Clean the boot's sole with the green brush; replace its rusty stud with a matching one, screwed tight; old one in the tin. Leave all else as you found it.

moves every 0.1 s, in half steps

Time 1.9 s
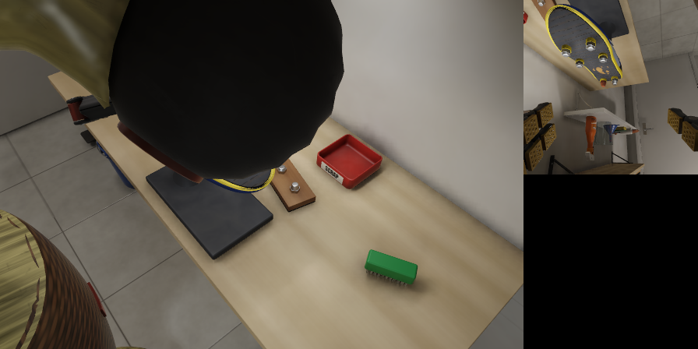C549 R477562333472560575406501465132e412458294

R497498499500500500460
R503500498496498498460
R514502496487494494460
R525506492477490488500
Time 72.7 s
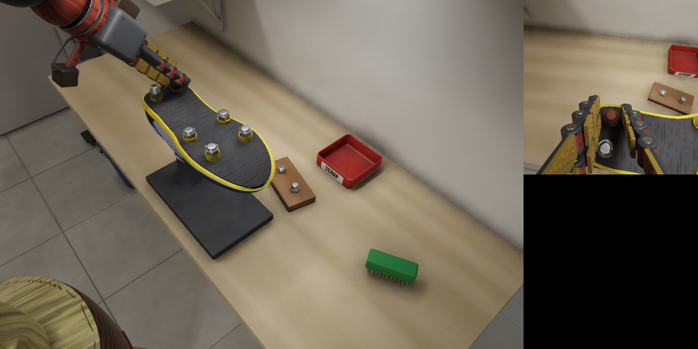C549 R461597391537581546578500437027e380514273

hold
hold
R501496497500512500500
R499496498498524501500
R497498499498538501500
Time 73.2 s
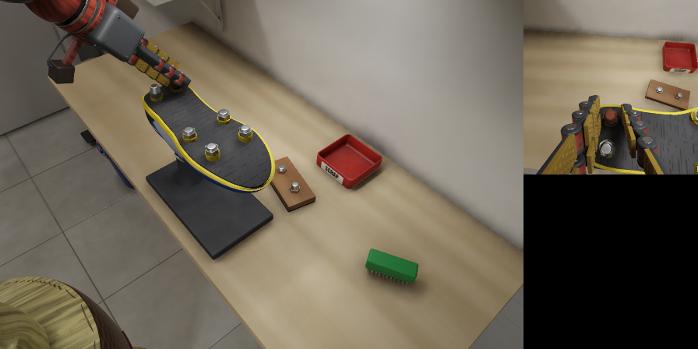C549 R461597391540581542572500431027e382514274

R497496499500548500500
R497496499502558499500
R499496498502570499500
R500498500502578499500
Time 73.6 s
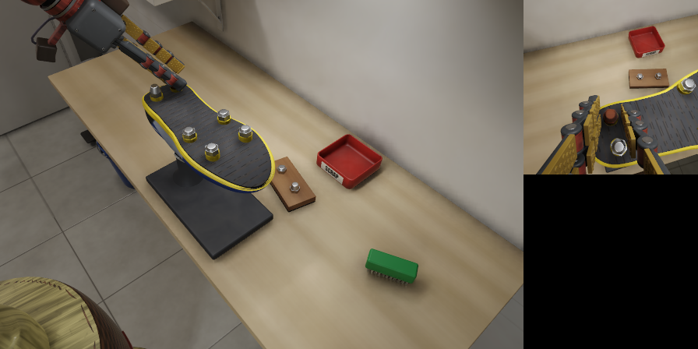C549 R461596391554581522538500407027e389513280

R499498503500578500500
R498498501501572502486
R499498498501554502500
R500498496500532500500
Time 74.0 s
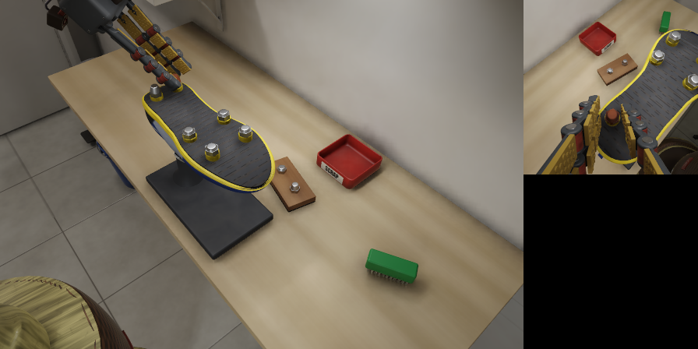C549 R461597392558581493488500401027e396512298

R499496494500504500500
R499496494500478500500
R499496494502452499500
R500496496500434500500
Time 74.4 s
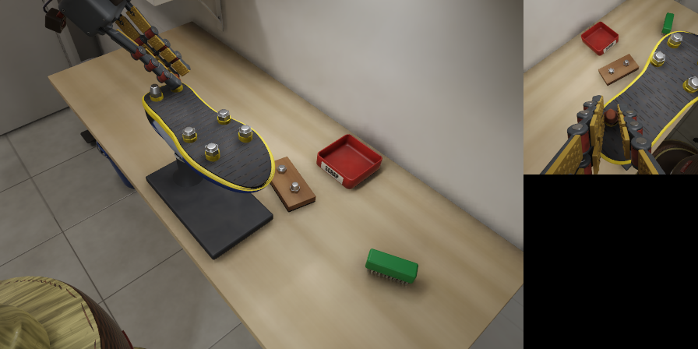C549 R461597392559581501501500400017e394512292

R501496495500426500500
R501498495498424501495
R500498496497430499500
R500498496497440499500
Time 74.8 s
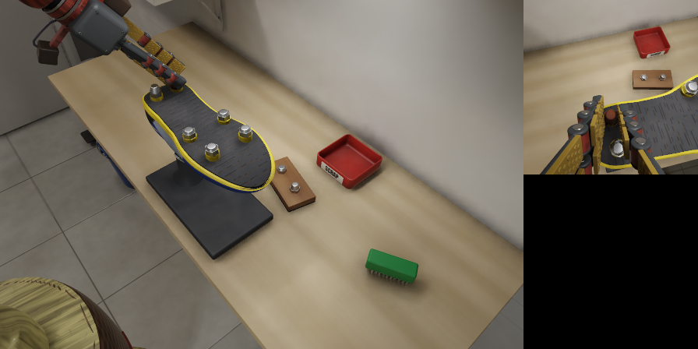C549 R461597391551581529548502412017e386514276

R500498496496448498510
R500498496498458497500
R501498497498474497500
R501498497497498499500
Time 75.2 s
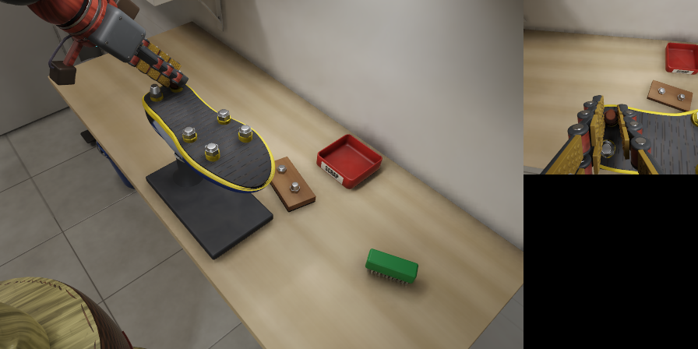C549 R461596391537581546576501435017e380514273

R499498498497522499500
R499498498499540498500
R499494498501550497500
R499496498500558500500
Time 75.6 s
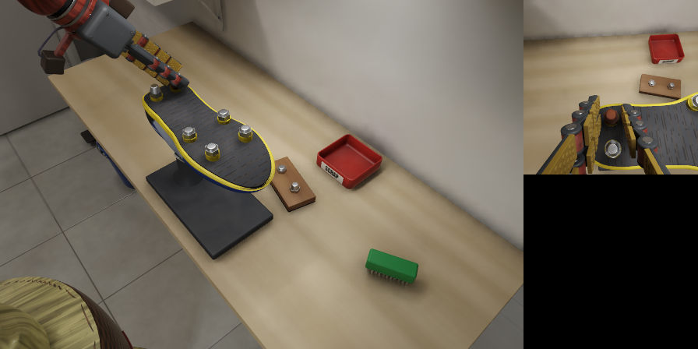C549 R461597391546581536562500422027e385514275

R499496498500570500500
R498496501502578499500
R499496503502578499500
R500498500500570500485
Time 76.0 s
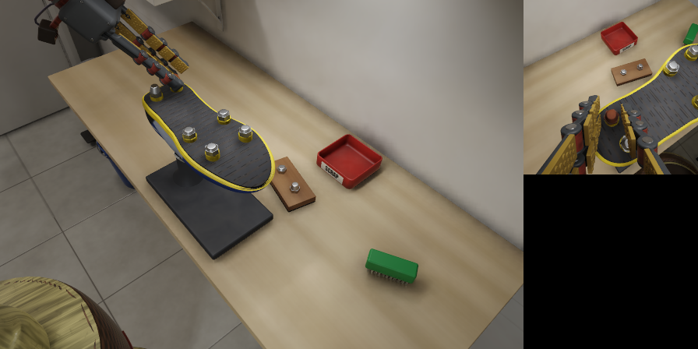C549 R461596392558581509515500401027e393512290

R501498497500552500500
R500498496501530502500
R499498494501502502500
R499498494500476500500
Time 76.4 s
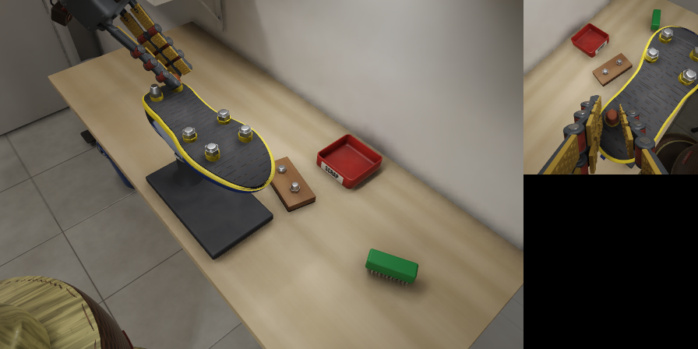C549 R461597392558581491485500401020e396512299

R499498494500452500500
R499496494500434500500
R499496494500424500500
R499498494498422501500
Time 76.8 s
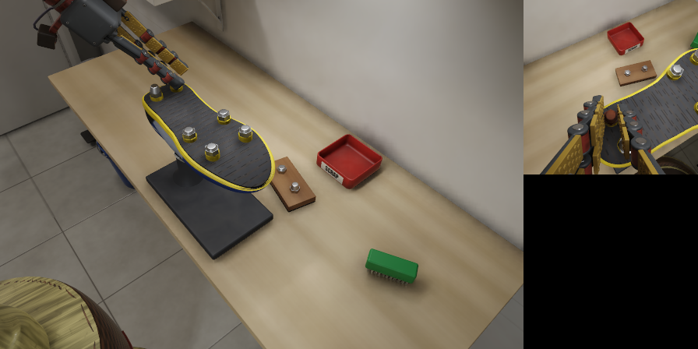C549 R461597391556581518529501404017e391513282

R500498496498430501500
R500498496497442499500
R500498496496450498510
R500498496498460497500
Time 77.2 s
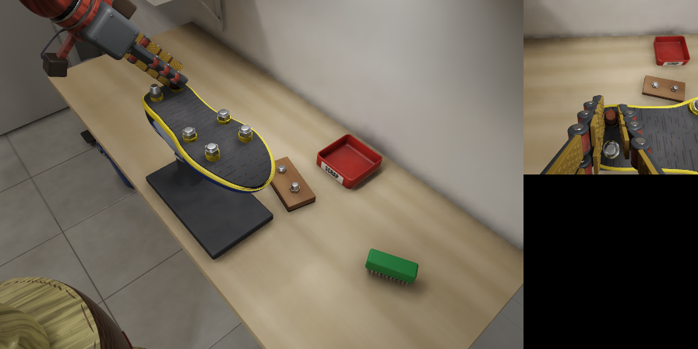C549 R461596391541581541569502428017e382514274

R500498496498476497500
R500498496497500499500
R499496498497522499500
R499496498499540498500
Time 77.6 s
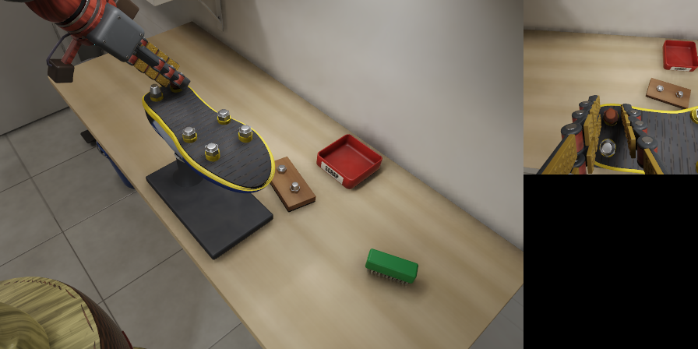C549 R461597391540581542572501430027e382514274

R499496498499552498500
R499496498500562500500
R498496501502572499500
R498496501502578499500
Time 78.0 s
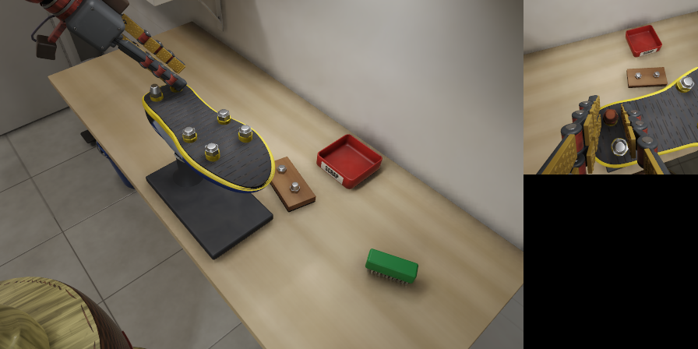C549 R461596391553581524541500409027e390513281

R500498500502578499500
R500498500500568500486
R499498498501550502500
R500498496501526502500
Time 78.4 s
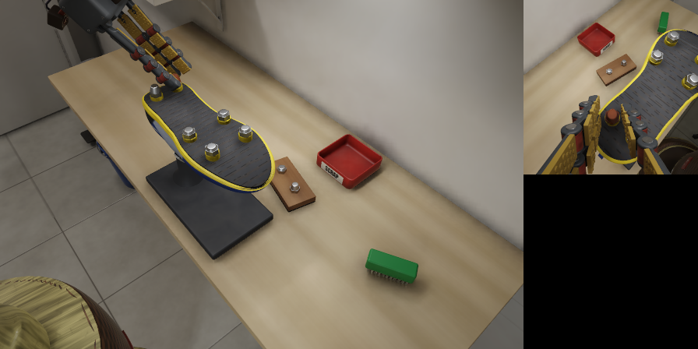C549 R461597392558581492487500401027e396512298

R500498493500500500500
R499496494500474500500
R500496496500448500500
R499496494500432500500
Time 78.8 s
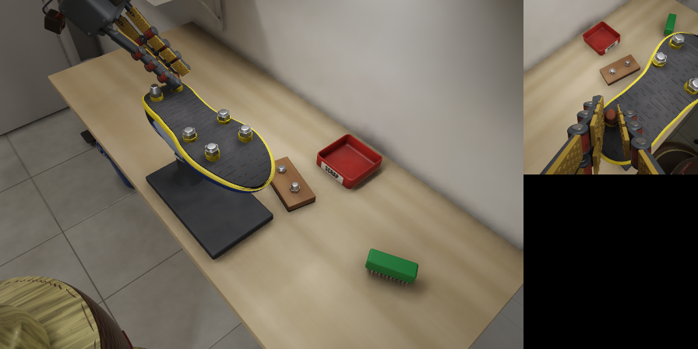C549 R461597392559581502503500400017e394512292

R499496494500426500495
R500498496498426501500
R500498496497434499500
R500498496496442498500
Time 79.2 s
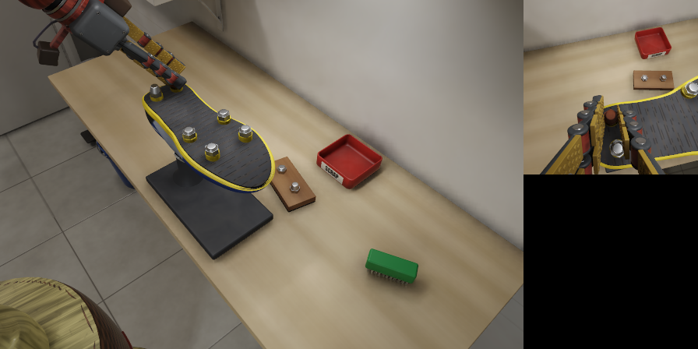C549 R461596391550581530549502413017e386514276

R500498496496448498510
R500498496497460499500
R501498497499474498500
R501498497498488497500
